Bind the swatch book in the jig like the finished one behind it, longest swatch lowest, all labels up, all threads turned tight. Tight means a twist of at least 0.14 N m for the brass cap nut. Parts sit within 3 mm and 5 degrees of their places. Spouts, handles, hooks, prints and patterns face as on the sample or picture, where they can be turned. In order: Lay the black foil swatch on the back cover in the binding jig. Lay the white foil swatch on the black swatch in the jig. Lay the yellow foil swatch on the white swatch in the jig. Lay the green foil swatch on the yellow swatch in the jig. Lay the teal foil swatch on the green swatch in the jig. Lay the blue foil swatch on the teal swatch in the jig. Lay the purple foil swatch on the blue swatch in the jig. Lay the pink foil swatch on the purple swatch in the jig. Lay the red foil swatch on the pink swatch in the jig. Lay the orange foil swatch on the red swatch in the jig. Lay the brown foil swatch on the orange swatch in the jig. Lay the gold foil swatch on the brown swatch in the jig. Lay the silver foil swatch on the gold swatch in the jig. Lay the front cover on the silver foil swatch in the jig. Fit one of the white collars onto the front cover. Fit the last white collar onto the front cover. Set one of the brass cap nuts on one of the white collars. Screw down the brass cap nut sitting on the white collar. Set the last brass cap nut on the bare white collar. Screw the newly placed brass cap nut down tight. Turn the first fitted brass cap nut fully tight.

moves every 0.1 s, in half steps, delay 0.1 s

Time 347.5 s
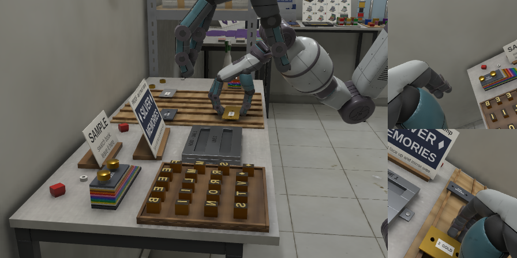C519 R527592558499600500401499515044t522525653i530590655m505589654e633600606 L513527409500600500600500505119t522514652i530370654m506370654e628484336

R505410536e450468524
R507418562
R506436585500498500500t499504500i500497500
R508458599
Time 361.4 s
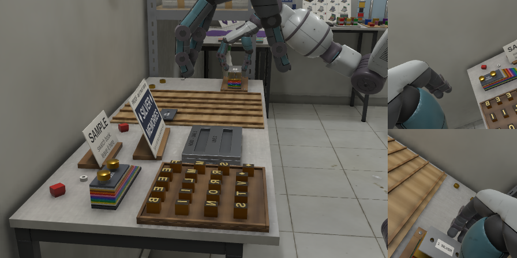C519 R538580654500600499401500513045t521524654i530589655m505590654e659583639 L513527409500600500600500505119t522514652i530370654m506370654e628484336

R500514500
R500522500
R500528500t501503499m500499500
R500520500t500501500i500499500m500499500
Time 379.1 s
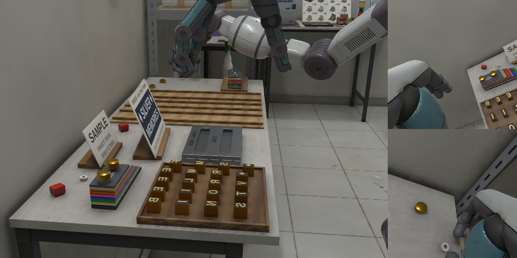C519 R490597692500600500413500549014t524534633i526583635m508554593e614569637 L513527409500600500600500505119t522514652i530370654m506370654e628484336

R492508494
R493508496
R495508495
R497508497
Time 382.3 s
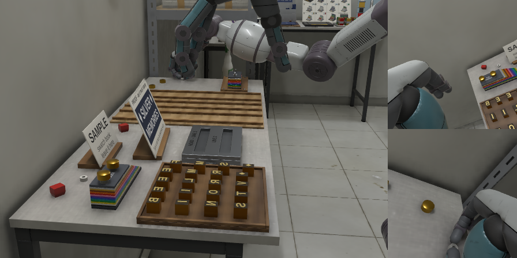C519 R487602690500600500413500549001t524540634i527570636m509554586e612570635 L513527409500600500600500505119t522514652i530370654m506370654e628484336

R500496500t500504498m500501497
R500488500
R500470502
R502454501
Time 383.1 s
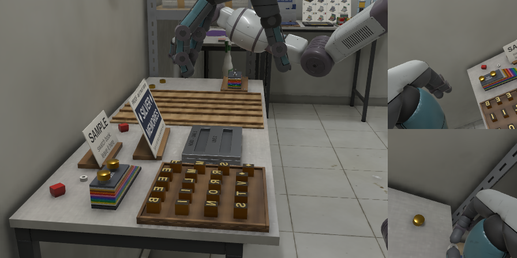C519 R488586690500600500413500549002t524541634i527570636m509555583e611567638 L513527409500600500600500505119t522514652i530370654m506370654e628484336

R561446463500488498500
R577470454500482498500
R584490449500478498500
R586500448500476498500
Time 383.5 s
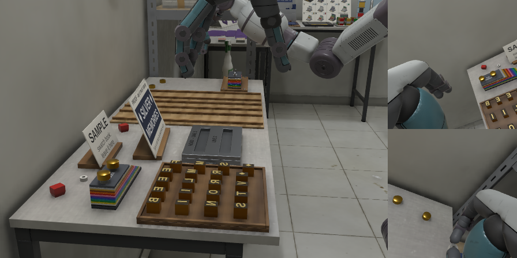C519 R501575682499600501408499540002t524541634i527570636m509555583e620569642 L513527409500600500600500505119t522514652i530370654m506370654e628484336

R586504446498476499500e579532501
R588506446498478499500e578530498
R586506446498478499500e578526498
R586506448499476496500e576522498
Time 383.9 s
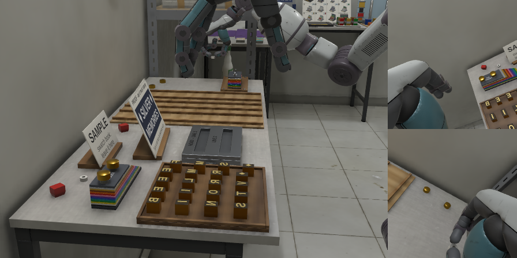C519 R519575670499600501403499524002t524541634i527570636m509555583e638576642 L513527409500600500600500505119t522514652i530370654m506370654e628484336

R577506454499480496500
R565506462498488499500
R546506470498494499500
R532506480
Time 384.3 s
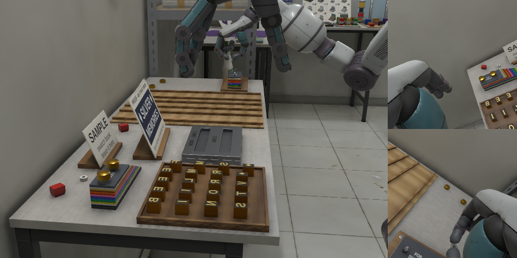C519 R535576661499600501401499513002t524541634i527570636m509555583e653581641 L513527409500600500600500505119t522514652i530370654m506370654e628484336

R518504487
hold
R502500500
hold
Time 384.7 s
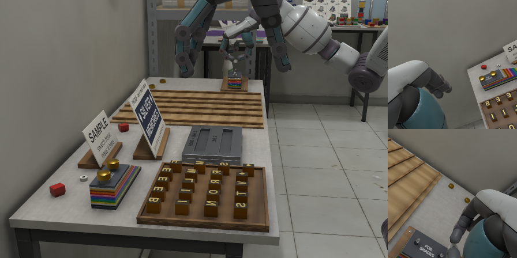C519 R538576659500600501401500512002t524541634i527570636m509555583e657582640 L513527409500600500600500505119t522514652i530370654m506370654e628484336

hold
R500506498
R501514496
R501520494
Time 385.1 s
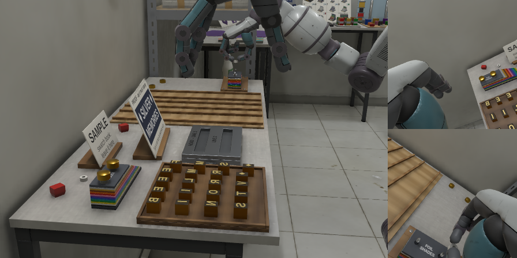C519 R538577659500600500401500512002t524541634i527570636m509555583e657582640 L513527409500600500600500505119t522514652i530370654m506370654e628484336

R501522496
R500520498
R500516500
R500512500
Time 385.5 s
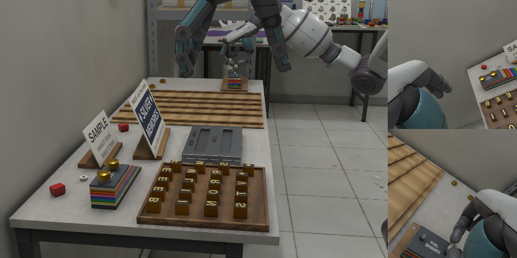C519 R538581658500600500401500512002t524541634i527570636m509555583e659584639 L513527409500600500600500505119t522514652i530370654m506370654e628484336

R500510500
R500512500
R500514500
R500516500
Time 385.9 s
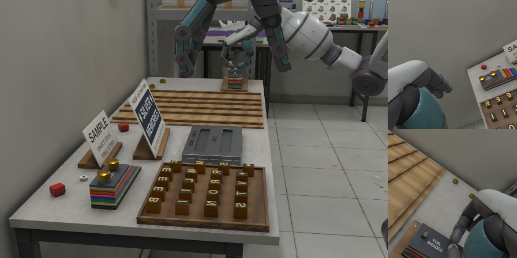C519 R538584658500600500401500512002t524541634i527570636m509555583e659584638 L513527409500600500600500505119t522514652i530370654m506370654e628484336

R500514500t501503499
R500510500t500501500i500499499
Rt500499500i500501500
hold
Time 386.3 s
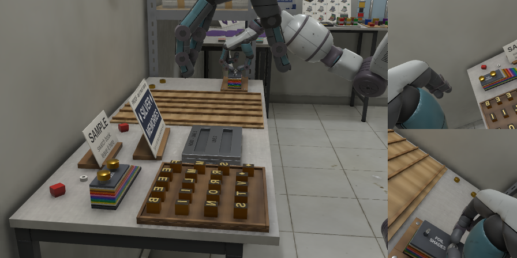C519 R538586658500600500401500512002t524540634i527570636m509555583e660585637 L513527409500600500600500505119t522514652i530370654m506370654e628484336

R500500500t500499500
Rt500497500i499506500m500499504
Rt500495499i499508499m500499506
Rt500497499m500500507
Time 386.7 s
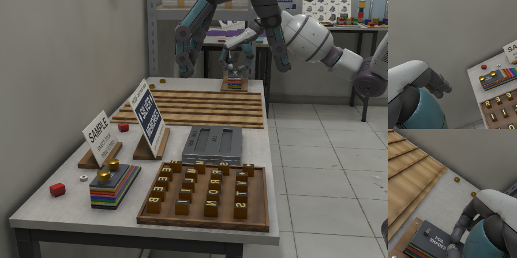C519 R538587658500600500401500512005t524538634i527574636m509554585e660585637 L513527409500600500600500505119t522514652i530370654m506370654e628484336

Rt500499500m500500505
Rt500501500m500500504
hold
Rt500501500
hold
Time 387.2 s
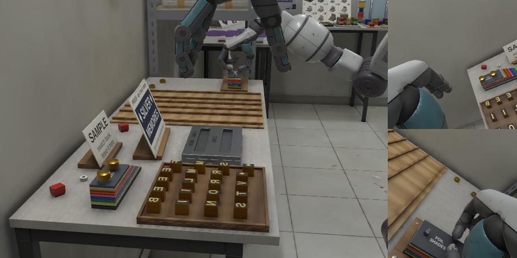C519 R538587658500600500401500512009t524537633i526579635m509554593e660585637 L513527409500600500600500505119t522514652i530370654m506370654e628484336

hold
R500486500t500499500
R500470500
R499448496
R495432487e467482518
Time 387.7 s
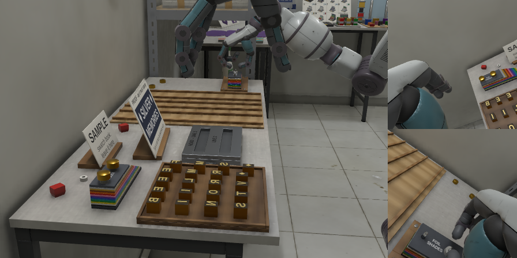C519 R538582658500600500401500512010t524537633i526579635m509554593e660584638 L513527409500600500600500505119t522514652i530370654m506370654e628484336

R482428459
R466436430
R455454410500494500500
R452468403500490500500
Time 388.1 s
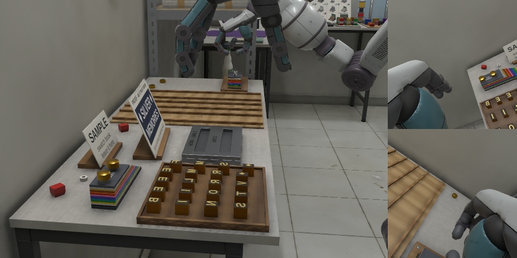C519 R533568648500600501401500512010t524536633i526579635m509554593e651581641 L513527409500600500600500505119t522514652i530370654m506370654e628484336

R451478399500488500500e430500482
R451478399498486500500e426500475
R450480397498484500500e427500472
R451478399498484500500e427496472
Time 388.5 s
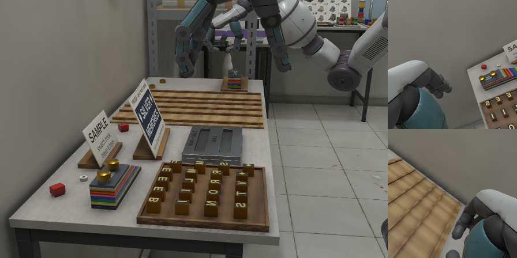C519 R522563626500600501400500503010t524536633i526579635m509554593e636580638 L513527409500600500600500505119t522514652i530370654m506370654e628485336

R451482399498484500500e426496469
R451480399500484500500e425494465
R450482397500486500500e426494460
R450484397498486500500e427494456
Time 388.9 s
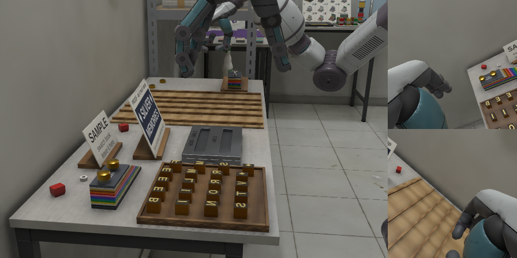C519 R512559605500600501400501491010t524536633i526579635m509554593e620579632 L513527409500600500600500505119t522514652i530370654m506370654e628484336

R451488399498484500500e429494454
R449490399498484500500e432494451
R448490397499486502500e434492448
R450492397500486502500e437490445
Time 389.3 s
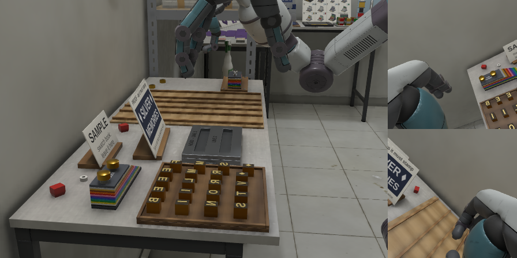C519 R501557583501600500402501480010t524536633i526579635m509554593e604577622 L513527409500600500600500505119t522514652i530370654m506370654e628484336

R450494397500484500500
R448496397498484500500
R449500399499486502500
R449500399499486502500
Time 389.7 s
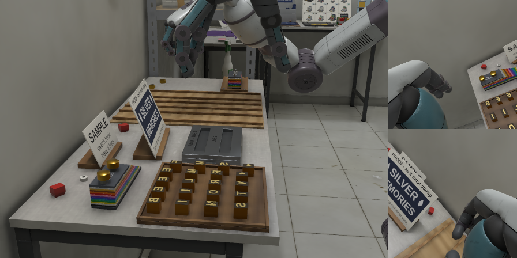C519 R490556561501600500405501470010t524536633i526579635m509554593e591574610 L513527409500600500600500505119t522514652i530370654m506370654e628484336

R450498397500486502500
R450498397500486502500
R448500397499484502500e452470454
R448500397498484500500e452456471
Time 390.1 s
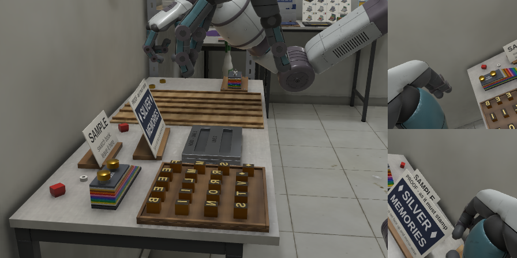C519 R479556539501600501409501460010t524536633i526579635m509554593e579570597 L513527409500600500600500505119t522514652i530370654m506370654e628484336

R449500399498486500500e450438490
R449500399499486502500e449428494
R449500401499486502500e452442473
R449500399496486501500e457458441
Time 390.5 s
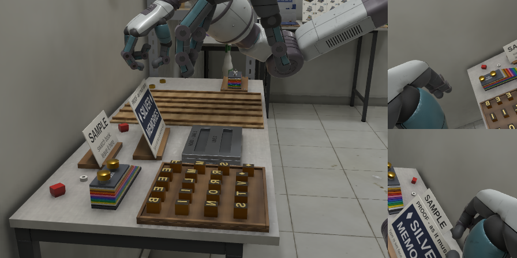C519 R468556517501600502414501450010t524536633i526579635m509554593e568557592 L513527409500600500600500505119t522514652i530370654m506370654e628484336

R448502395496484501500
R448500397499486502500
R448500397499488502500
R448498397499492502500
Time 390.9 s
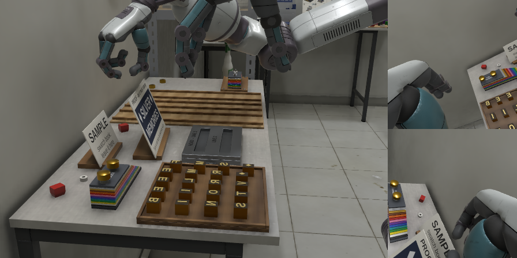C519 R457556495501600501419502441010t524536633i526579635m509554593e559547577 L513527409500600500600500505119t522514652i530370654m506370654e628484336

R450500397499494502500e466434430
R450502395e463412443
R447506400e467402440
R450518403e476408426
